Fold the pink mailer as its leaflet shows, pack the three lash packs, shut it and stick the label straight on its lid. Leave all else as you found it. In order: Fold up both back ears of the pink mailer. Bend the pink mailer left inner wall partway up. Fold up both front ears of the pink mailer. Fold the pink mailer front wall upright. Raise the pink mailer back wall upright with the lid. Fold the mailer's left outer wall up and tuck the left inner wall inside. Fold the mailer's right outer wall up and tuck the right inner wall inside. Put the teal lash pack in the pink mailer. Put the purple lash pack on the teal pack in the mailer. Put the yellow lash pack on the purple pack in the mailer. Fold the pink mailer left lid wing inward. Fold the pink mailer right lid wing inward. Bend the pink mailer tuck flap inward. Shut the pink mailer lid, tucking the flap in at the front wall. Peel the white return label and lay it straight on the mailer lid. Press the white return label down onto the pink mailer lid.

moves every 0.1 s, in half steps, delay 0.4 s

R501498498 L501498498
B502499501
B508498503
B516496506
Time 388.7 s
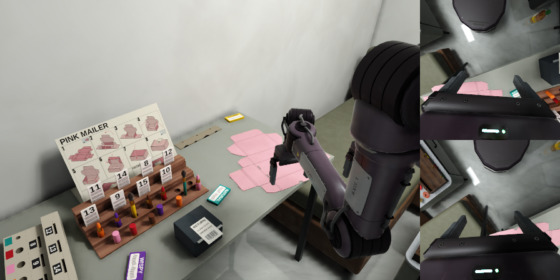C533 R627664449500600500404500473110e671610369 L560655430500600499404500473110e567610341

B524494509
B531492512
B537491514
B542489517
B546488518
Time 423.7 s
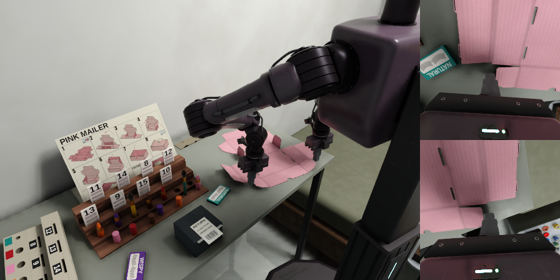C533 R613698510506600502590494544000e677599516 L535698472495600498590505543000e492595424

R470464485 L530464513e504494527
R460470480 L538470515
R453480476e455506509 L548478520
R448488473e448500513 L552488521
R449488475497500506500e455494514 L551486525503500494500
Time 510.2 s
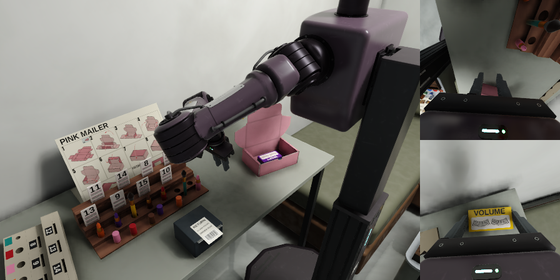C533 R528700614475586544587500550098e596592552 L506666461519596518430500571029e482580378

R519420472
R521420467
R519428467
R512452480
R504478491
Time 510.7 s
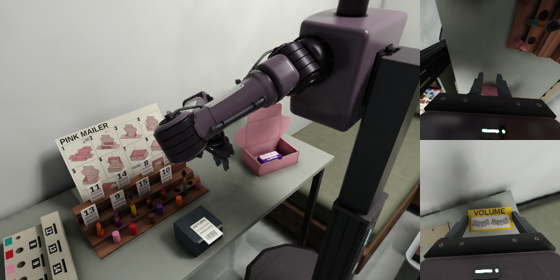C533 R530688611475586544587500550098e605584559 L506666461519596518430500571029e482580378

hold
R502498499
hold
hold
hold
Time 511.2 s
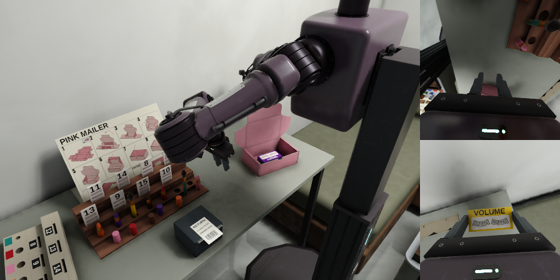C533 R533675606475586544587500550098e616575564 L507666461519596518430500571029e482580378

hold
B498500496
B492501484
B484502466
B476503451
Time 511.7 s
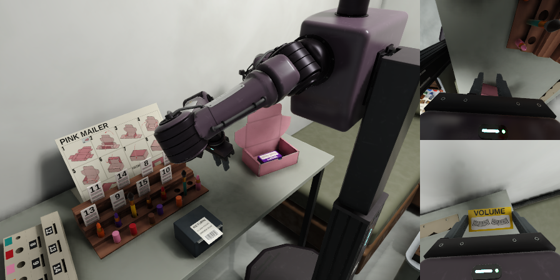C533 R533675606475586543587500550098e616575564 L507666461519596518430500571029e482580378

B471504441
B469505436
B470505437
B473504444
B479503455
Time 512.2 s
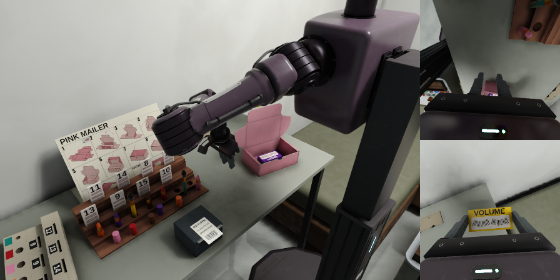C533 R563675605481587546593500537098e639575553 L516666466521596515440500580029e481580386

B487502471
B495501488
hold
hold
hold
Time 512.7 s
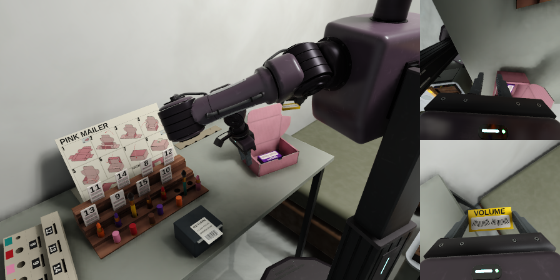C533 R603675597490586549598500519098e666575532 L530666470524597511457500590029e480580399

hold
hold
hold
hold
hold
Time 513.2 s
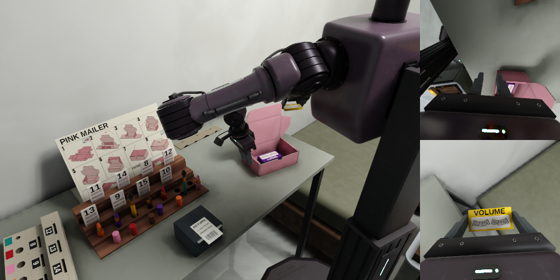C533 R602675598491587549598500519098e667575531 L530666470524596511457500590029e480580399

hold
R511498450500494500500
R521496399500488500500
R528496380500486500500
R525496383500486500500
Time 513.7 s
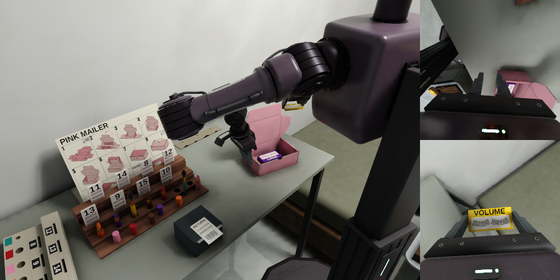C533 R603675598490587549598500519098e667575531 L530666470524596511457500590029e480580399

R523500385500486500500
R522500386500486500500e546492477
R522498386500486500500e542488479
R519498386500486500500
R511500392500488500500
